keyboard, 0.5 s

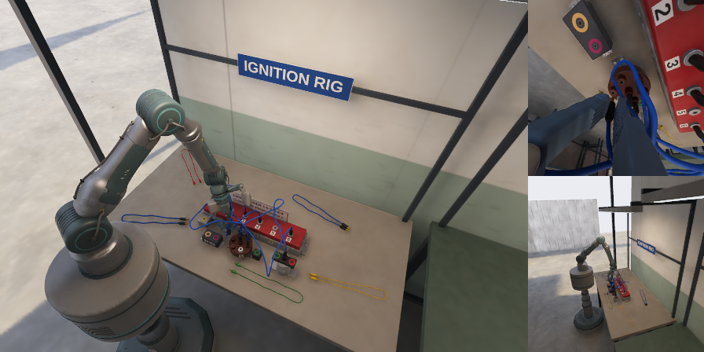R -129 1034 695, 20 90 -40, 94 -6 34, 12. Base. Camera 1179, 1 71 70, 100 -2 0

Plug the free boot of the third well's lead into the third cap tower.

> d6 f14 w8 x12
